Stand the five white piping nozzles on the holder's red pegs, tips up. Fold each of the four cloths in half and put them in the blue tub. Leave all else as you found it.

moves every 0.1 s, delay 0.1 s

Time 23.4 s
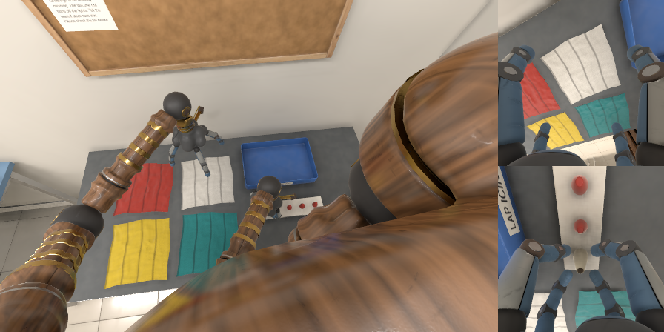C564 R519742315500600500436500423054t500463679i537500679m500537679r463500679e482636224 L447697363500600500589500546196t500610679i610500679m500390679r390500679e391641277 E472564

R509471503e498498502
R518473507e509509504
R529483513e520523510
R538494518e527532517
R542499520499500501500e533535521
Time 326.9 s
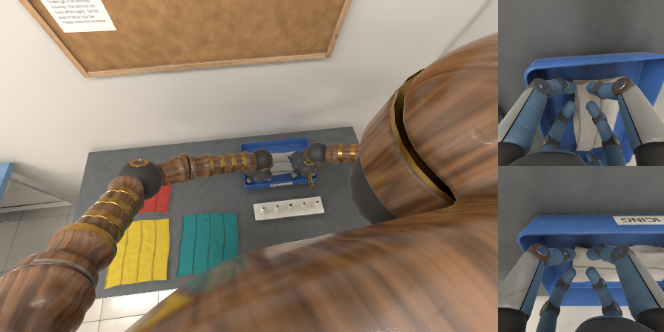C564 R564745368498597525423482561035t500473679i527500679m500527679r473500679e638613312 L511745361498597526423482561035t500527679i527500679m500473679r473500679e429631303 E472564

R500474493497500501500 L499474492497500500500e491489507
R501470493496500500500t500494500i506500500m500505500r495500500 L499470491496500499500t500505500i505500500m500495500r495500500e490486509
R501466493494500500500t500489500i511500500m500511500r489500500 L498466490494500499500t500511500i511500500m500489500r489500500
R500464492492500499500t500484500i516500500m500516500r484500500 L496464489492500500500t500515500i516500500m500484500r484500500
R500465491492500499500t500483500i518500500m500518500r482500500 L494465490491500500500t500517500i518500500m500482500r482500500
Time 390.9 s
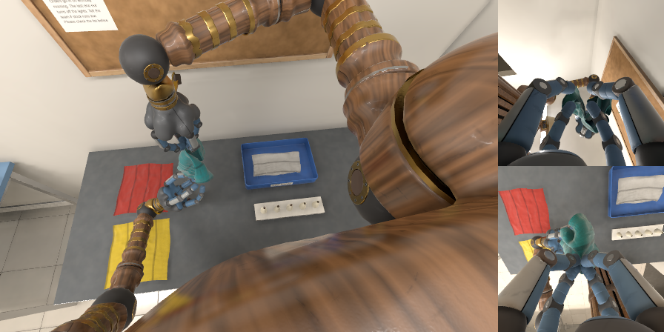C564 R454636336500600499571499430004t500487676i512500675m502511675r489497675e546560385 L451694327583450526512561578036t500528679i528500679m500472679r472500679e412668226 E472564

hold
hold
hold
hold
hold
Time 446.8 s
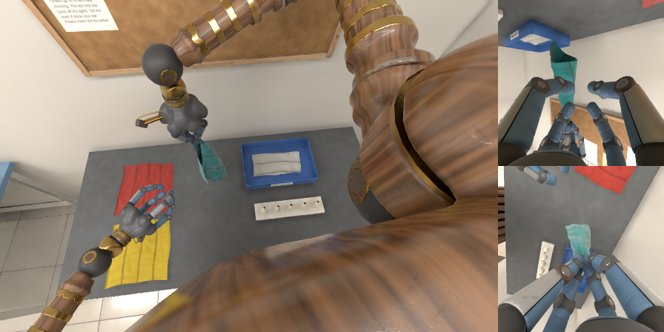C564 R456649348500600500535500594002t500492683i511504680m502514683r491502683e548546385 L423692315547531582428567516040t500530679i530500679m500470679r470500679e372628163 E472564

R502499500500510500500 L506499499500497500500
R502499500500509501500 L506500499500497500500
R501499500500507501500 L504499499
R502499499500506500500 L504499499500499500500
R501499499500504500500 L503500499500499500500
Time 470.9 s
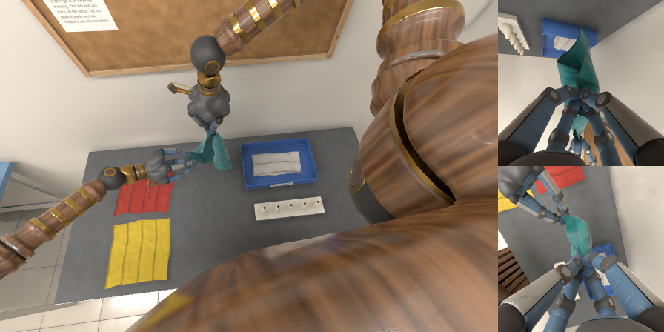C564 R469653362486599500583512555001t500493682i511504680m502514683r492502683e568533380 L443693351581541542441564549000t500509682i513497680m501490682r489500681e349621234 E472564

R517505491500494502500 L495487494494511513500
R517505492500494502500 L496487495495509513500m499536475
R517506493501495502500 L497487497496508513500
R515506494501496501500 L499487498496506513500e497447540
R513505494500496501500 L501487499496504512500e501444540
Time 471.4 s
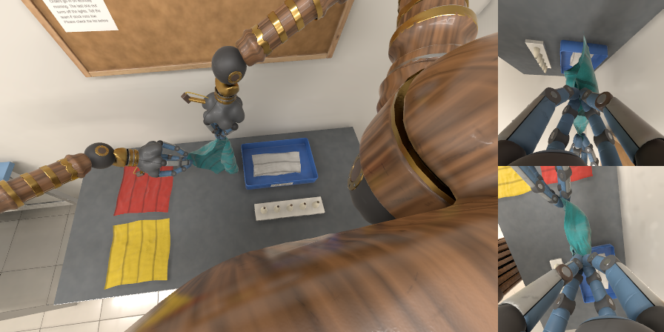C564 R477657358481598500576514564001t500493682i511503680m502513683r492502683e579536378 L440688348575562523437555555000t500509682i513497680m501490682r489500681e341593253 E472564

R513505495500496502500 L502487499497503512500e506445539
R513505495500496502500 L502487499497502513500e511447538
R512505495500497501500 L503487499497502513500e517446540
R511504495501497501500 L503487499497503513500e524445542
R511504496501496501500 L502487500497503513500e528447539
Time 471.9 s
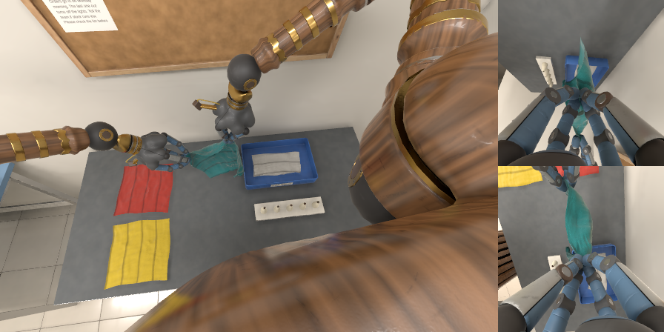C564 R484660356479598499570516569001t500493682i511503680m502514683r492502683e586538376 L440682348559579515429543555000t500509682i513497680m501490682r489501681e345562274 E472564

R512504496500496501500 L502487500498503514500e529453533
R511505496500497501500 L503487499498503514500e529461528
R510504496500498501500 L503487500497503514500e528469525
R510504496500498501500e511507497 L503487500497503514500e526476522
R509504497501497501500e515512496 L503488500497503514500e524482519
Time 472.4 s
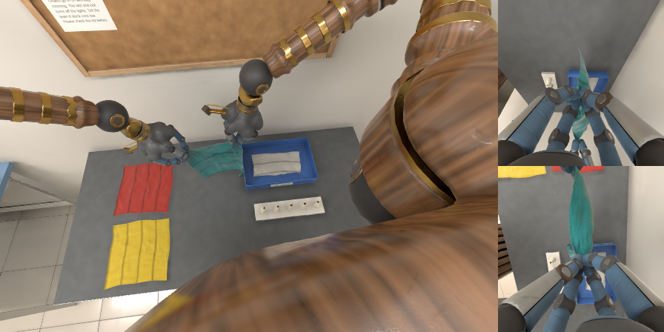C564 R489662354476597498566517573001t500493682i511503680m503514683r492502683e592538374 L440675348538592508423527558000t500509682i513497680m501490682r489501681e360536291 E472564

R508504497e515515496 L503488500498503513500e520488515
R507503497500498501500e513514496 L503489500498503512500e515495512
R505503498e509508497 L503490500498502511500e512499511
R504503499500499500500 L502492499498502510500e509505510
R503502499 L502493499498502509500e508506509
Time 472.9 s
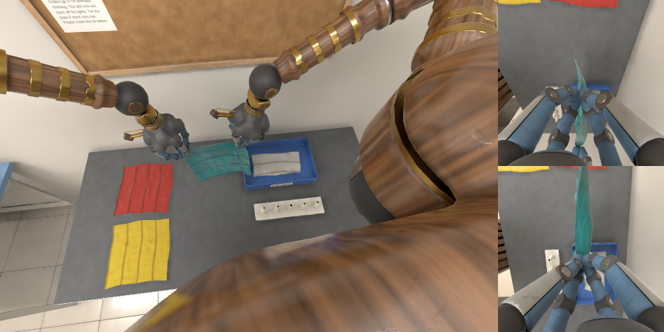C564 R493665354475597498563518576001t500493682i511503680m503514683r492502683e600545371 L440670349516599503421511561000t500509682i513497680m501490682r489501681e370528298 E472564

R503501498501499500500 L501494499499502508500e508504508
R503501498 L502494499499502506500e507504507
L502495499499502505500e505505506
R501500499 L502497499499501504500e501508504
R501500499 L500498498e498510502
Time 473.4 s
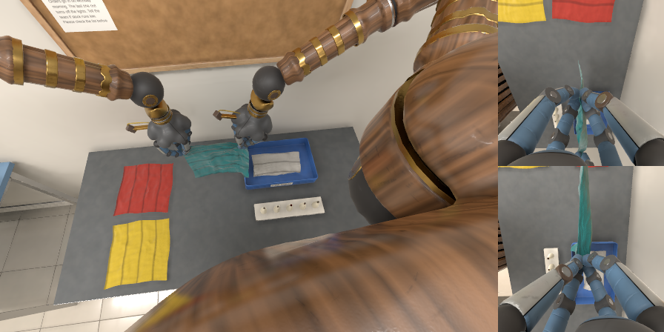C564 R495666354475597498562518577001t500493682i511503680m503513683r492502683e602545370 L441667349503600500423502564000t500509682i513497680m501490682r489501681e374529302 E472564

L499499498500500501500e498507501
hold
hold
hold
hold
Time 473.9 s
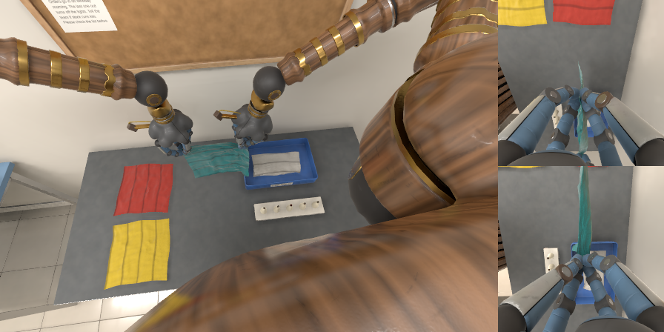C564 R496666354475597498562518577001t500493682i511503680m503513683r492502683e602545370 L441667349500600500423500564000t500509682i513497680m501490682r489501681e374531302 E472564

hold
R499499497 L498499498
R498499497
hold
hold
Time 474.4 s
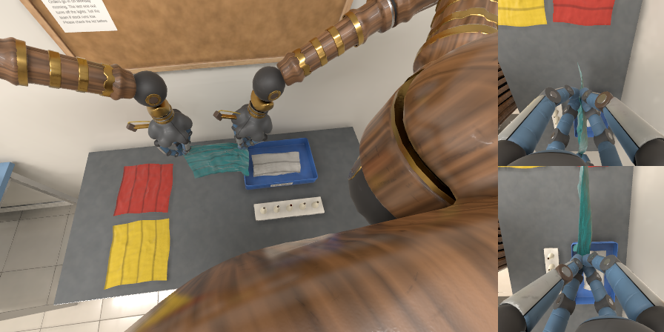C564 R495666354475597498562518577001t500493682i511503680m503513683r492502683e602545370 L441666349500600500423500564000t500509682i513497680m501490682r489501681e374531302 E472564

hold
hold
hold
R499499498 L499500498
hold
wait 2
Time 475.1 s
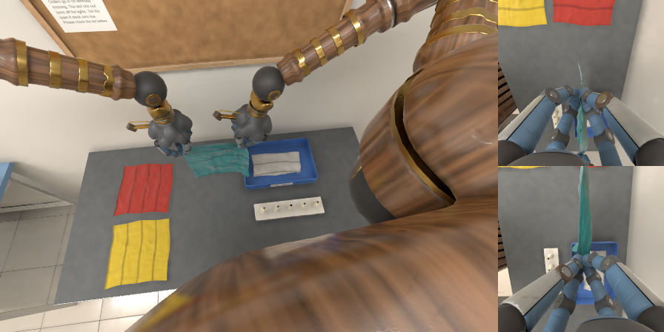C564 R495666354475597498562518577001t500493682i511503680m503513683r492502683e601545370 L441667349500600500423500564000t500509682i513497680m501490682r489501681e373532302 E472564

L500499498
R502500499 L503499498e499507501
R505500499 L506499499e498512502
R510499499 L509499499e496517502
R514499500500499500500 L514499500e502515506
R519500501 L519500501e511509511
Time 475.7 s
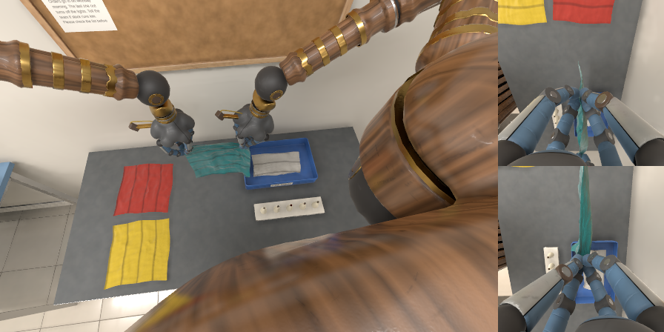C564 R498666354475597498562518577001t500493682i511503680m503513683r492502683e604544369 L444666349500600500423500564000t500509682i513497680m501490682r489501681e373535302 E472564

R524500502 L524499502
R528501502 L529499502
R531501503e522488483 L532500502
R533501503e522487481 L534500503
R533501503500500500500e521488480 L534499503
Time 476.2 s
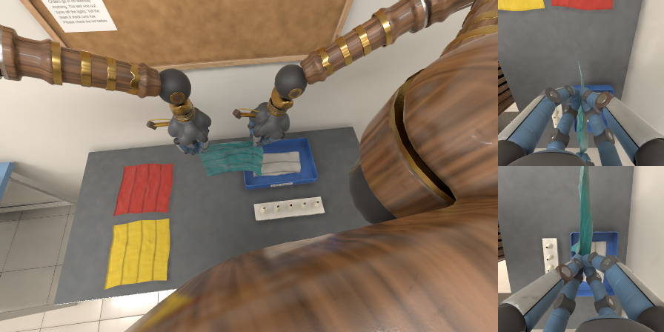C564 R511667356474597498561518577001t500493682i511503680m503513683r492502683e615540360 L457667351500600500423500564000t500509682i513497680m501490682r489501681e381539309 E472564

R533502503e529500475 L534499503
R535503503e532503472 L535500502
R537503503e524497474 L537502503
R537504503e526500472 L537502503
R536505503e528508469 L536503503
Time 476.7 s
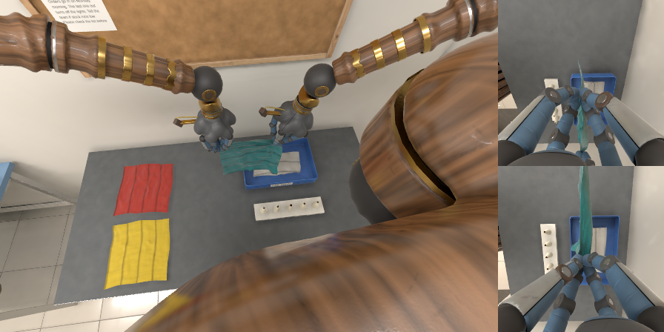C564 R530668359474596497561519577001t500493682i511503680m503513683r492502683e630537346 L477667354500600500423500564000t500509682i513497680m501490682r489501681e395542318 E472564

R537506503 L536504503
R535506503 L536505503e533512513
R533507503 L533506503e534511512
R531509504 L530508503e531512510
R528511504500500499500 L528509503
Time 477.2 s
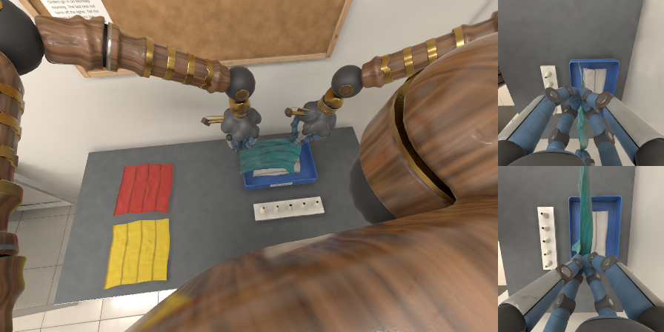C564 R549672361474596497561519577001t500493682i511503680m503513683r492502683e641537331 L496670356500600500423500564000t500509682i513497680m501490682r489501681e411547325 E472564

R525515504500500497500 L524512504
R521519504501500494500 L521518505
R517525504501500492500 L518526504
R513530504501500491500e492521519 L514531504e524525504
R507533507501500493500e492526520 L507533507e519524503
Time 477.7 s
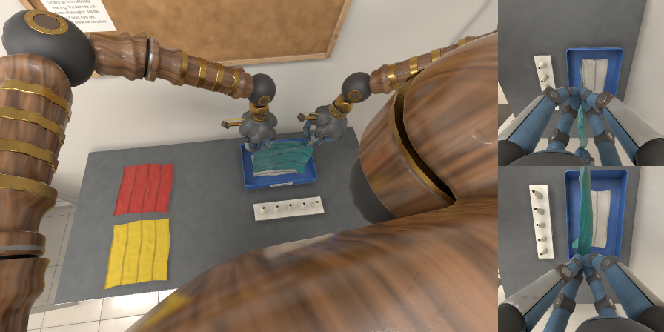C564 R563682365480598498562514577001t500493682i511503680m503513683r492502683e642541329 L509679359500600499423500564000t500509682i513497680m501490682r489501681e423558328 E472564

R501532510e493531516 L501531510e515526501
R498529513e500540505 L498529513e511526500
R497526515e502540502 L497527516
R497523518 L497524518
R498521520e494531507 L497522519
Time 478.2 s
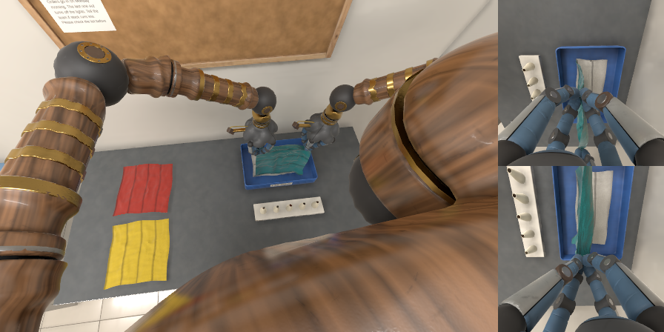C564 R564699371486599498563510577001t500493682i511503680m503514683r492502683e641559334 L511696366500600499423500564000t500509682i513497680m501490682r489501681e431570328 E472564

R497520520e497535501 L496519520
R497519520 L496518520
R498517519 L498517518
R498515517 L498516517
R498514515e494522503 L497514516
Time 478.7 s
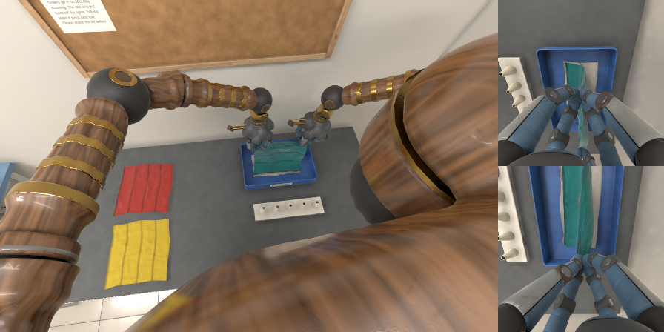C564 R563711383486599498563510577001t500493682i511503680m503513683r492502683e637573338 L510708377500600499423501564000t500509682i513497680m501490682r489501681e437582327 E472564

R497514514e496530497 L498514514
R498513513 L498513512
R499512512 L498512511
R499510511 L498511511
R498510510 L498509510
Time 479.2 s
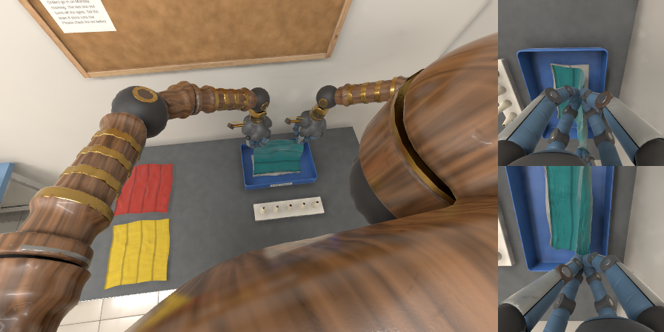C564 R562719391486599498563510577001t500493682i511503680m503513683r492502683e634584339 L509716386500600499423501564000t500509682i513497680m501490682r489501681e443591325 E472564

R498509509 L499508509
R498507508 L499507508
R499506506 L499506506
R499505505 L499505504
R499504504 L498504504
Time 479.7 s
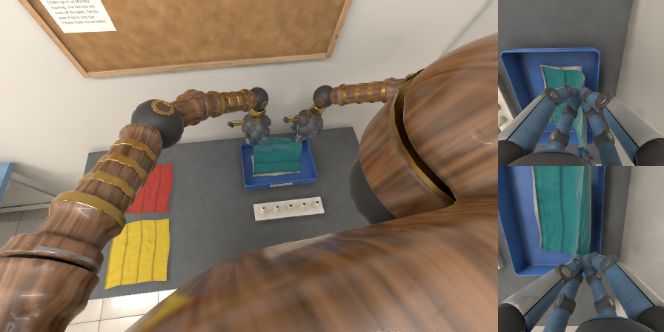C564 R562724396486599498563510577001t500493682i511503680m503513683r492502683e631589341 L509721391500600499423501564000t500509682i513497680m502490682r489501681e450597322 E472564

R499503504 L498503502
R499502503 L499502501
R499501501 L499500501
hold
L499499498
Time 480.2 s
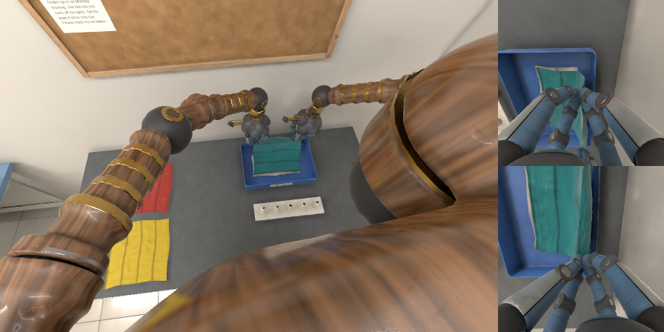C564 R562726399486599498563510577001t500493682i511503680m503513683r492502683e629591342 L508724394500600500423500564000t500509682i513497680m502490682r489501681e454600320 E472564

hold
hold
hold
hold
L499497497
hold
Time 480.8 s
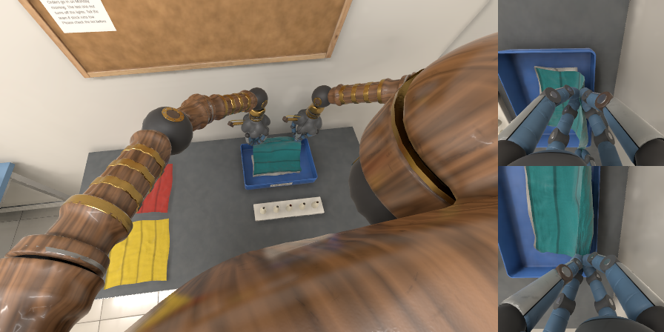C564 R562727399486599498563510577001t500493682i511503680m503513683r492502683e629591343 L508724394500600500423500564000t500509682i513497680m502490682r489500681e454601320 E472564

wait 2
L499498498
R500499498 L499498497
R500500496e501507496 L499499495501500500500
R500500493501500501500e504511490 L500500493e502497501
R500500490502500501500e506512487 L501500490502500501500e500496501
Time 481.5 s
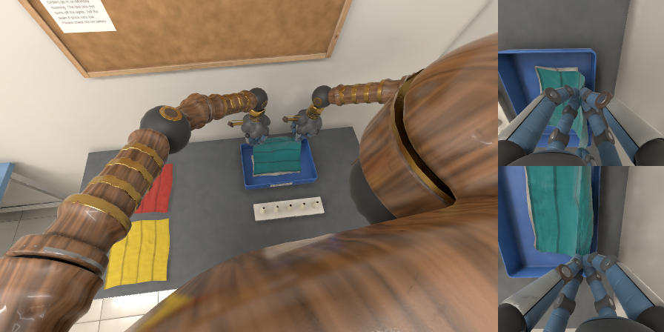C564 R562727399486599498563510577001t500493682i511503680m503513683r492502683e630591342 L508724393500600500423500564000t500509682i513497680m502490682r489500681e453600321 E472564

R501501488503500500500e507510486 L501501487503501501500e496497501
R501503485504500500500 L500504483503500500500e492498502
R500504482504500500500 L501505482503500500500
R501505480504500500500 L501507481504500500500
R502507479504500500500 L501510479504500500500
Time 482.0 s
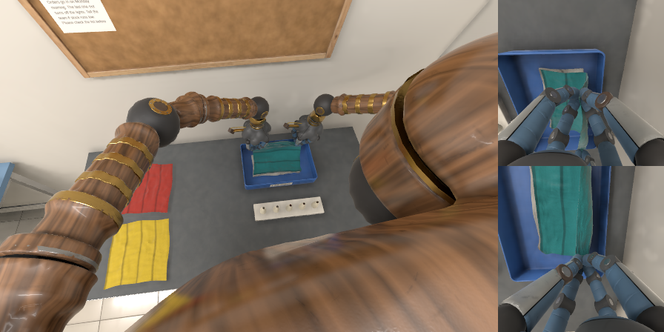C564 R562728392485599504563506577001t500493683i511503680m503513683r492502683e634596333 L509726387499600505423496564000t500509682i513497680m502490682r489501681e447596323 E472564

R501509480505500501500 L501511479504500500500e492507498
R501511480505500501500 L501511479504500501500e492510496
R501512480505500500500 L501513480504500501500e497509496
R501513481504500500500 L500515481505500500500e499509497
R500514482504500500500e502511487 L500516482505500500500e496515495
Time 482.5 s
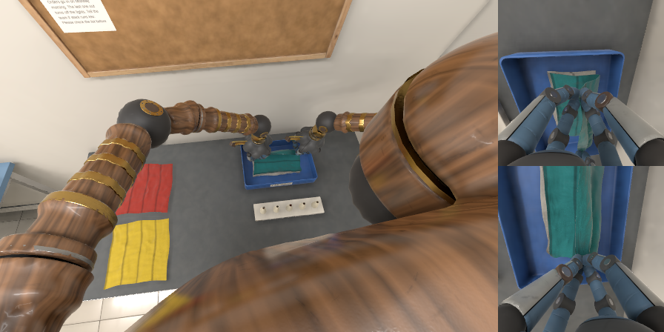C564 R563734383485598512563500578001t500493683i511503680m503513683r492502683e639601322 L510732377498599513423490563000t500509682i513497680m502490682r489500681e442597323 E472564

R501514484505500500500e501509490 L500516483504500500500e497517493
R500514485505500501500 L500515484504500500500e501514495
R501513485504500501500 L500514486504500501500e501514494
R501512487503500500500r538498475 L500514486503500501500e499518492
R501510489503500500500r538498475 L500512488503500500500e498518492
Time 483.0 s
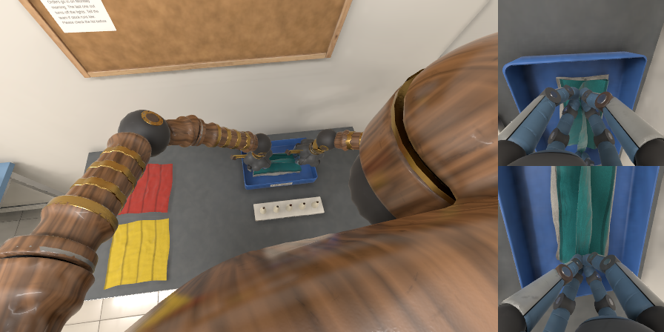C564 R563742375483597520563495577001t500492683i511503680m503513683r492502683e641608313 L510741370498598521423485562000t500509682i513497680m502490682r489500681e440604320 E472564

R500509491r538498475 L500510491503500500500e500513493
R500508492502500500500r538498475 L500509492
R500507494r538498475 L500507494502500500500
R501505495502500500500r538498475 L499505495
R501503497r538498475 L499503496
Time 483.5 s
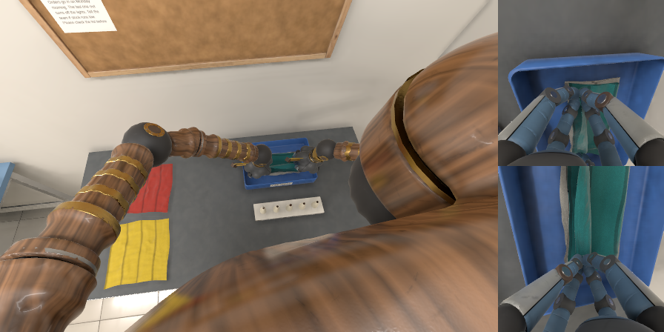C564 R564747371483596523563492577001t500492683i511503680m503513683r492502683e640614306 L510747366497597525423482562000t500509682i513497680m502490682r490500681e439610317 E472564

R500501497r538498475 L499501497501500500500
Rr538498475 L500500498
Rr538498475
Rr538498475
Rr538498475
Rr538498475
Rr538498475 L499499499
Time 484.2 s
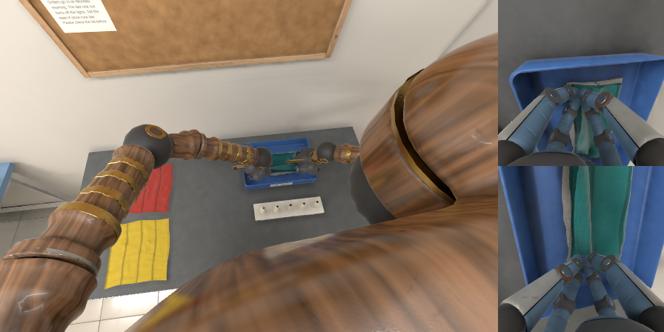C564 R564748370483596524563492577001t500492683i511503680m503513683r492502683e640615305 L510749365497597526423481561000t500509682i513497680m502490682r490500681e439611317 E472564

Rr538498475
Rr538498475
Rr538498475
Rr538498475
Rr538498475
Rr538498475
R499500499r538498475 L499500499
R499501498i468497478m497463474 L499501498t500473483i468503478m498536475r533500476
R500502497t500519489i478497484m497473481r525498484 L500502497t500483489i477503485m498525483r523500483
Rt500510493i486497493m497483490r510498494 Lt500490494i485503493m498514491r513500492
R500500498t500496497i500497498m497498496r497498496 L500500498t500506499i499503498m498498496r498500497
Rt500491496i507497499m498506497r487499498 Lt500508496i506503499m499490497r492499498
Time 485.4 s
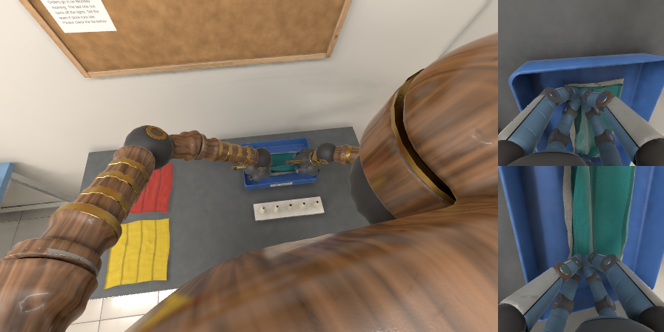C564 R564749370483596524563492577002t500491683i512503680m502513682r490501684e640615304 L510749365497597526423481561000t500509681i514497680m501490682r488501681e440612317 E472564

Rt500484496i514497498m498514496r480500496 Lt500512495i513503497m498483496r485499497
Rt500478496i519498499m498519497r479501494 Lt500521497i517502498m498479497r481499498
Rt500488499i513500501m499513500r489500498 Lt500512500i510500500m500488500r489500500
Rt500498500i505501501m500505502r498500500 Lt500505502m500497502r496500501
Rt500504501r503500502 Lt500498502i499499501r501500502
